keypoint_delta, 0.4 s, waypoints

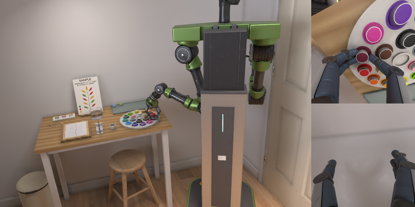R 704 591 2180, 20 13 97, 3 -99 12, 126, tips 0 -75 146, 12 74 147, -12 74 147. L -84 912 1863, -1 100 6, -98 -3 20, 25, tips 0 21 145, 12 -21 146, -12 -21 146. Base. Camera 1746, -3 40 92, 100 7 0

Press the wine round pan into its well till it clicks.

R500500500t500500500i500500500m500500500 L498485504508503491520497488t500504500i500498500m500498500 B500500500
